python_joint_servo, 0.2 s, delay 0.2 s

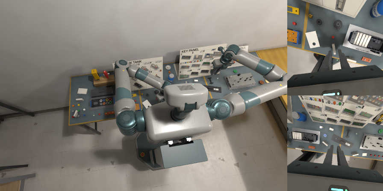R joints 112 84 -113 127 -89 88 -137, 415 -461 260, 0 0 -100, 0 -100 0, 16. L joints 76 5 -108 128 -114 84 -29, 314 -43 91, 0 0 -100, 41 -91 1, 28. Torso joints 849. Base. Camera -93 177 1265, 38 -5 -92, -16 -99 -1
right.servo_j([1.963, 1.473, -1.969, 2.222, -1.546, 1.540, -2.397])
right.gripper.move(0.016)
left.servo_j([1.327, 0.087, -1.893, 2.236, -1.985, 1.460, -0.504])
left.gripper.move(0.028)
torso.move(0.849)
base.move(0.000, 0.000, 0.000)

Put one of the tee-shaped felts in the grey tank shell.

right.servo_j([1.963, 1.472, -1.969, 2.223, -1.546, 1.541, -2.396])
left.servo_j([1.319, 0.092, -1.900, 2.238, -1.989, 1.461, -0.495])
